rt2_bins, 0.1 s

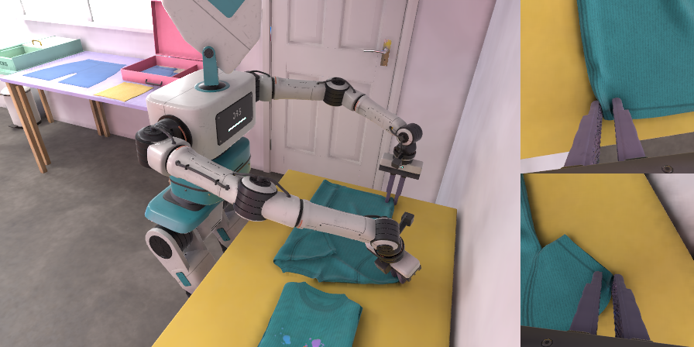R 680 -54 18, 20 46 -87, 89 -45 -4, 15. L 590 294 14, -4 0 -100, -100 -3 4, 16. Base. Camera 683 -856 811, -40 74 -54, 88 47 -1

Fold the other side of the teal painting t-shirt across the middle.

0 128 128 128 129 128 128 234 127 127 128 128 127 128 235 128 128 128
